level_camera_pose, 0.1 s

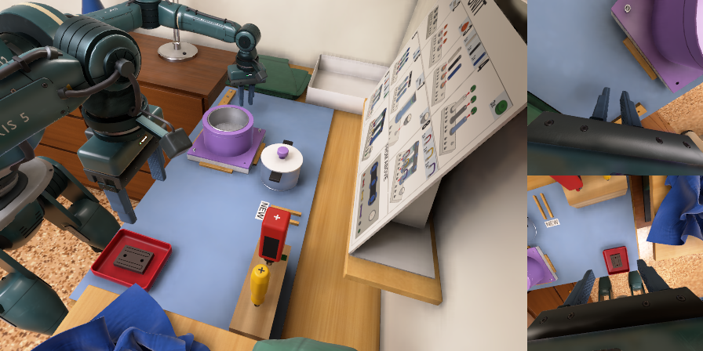R -151 362 307, 1 100 0, -27 0 -96, 76. L -19 579 906, 0 100 0, -95 0 -31, 20. Base. Camera 654, 5 71 70, 100 -7 0
R462590327501600500473500404076 L495645477500600500405500469020 B500500500

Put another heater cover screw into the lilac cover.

L493645482500600500411500454020
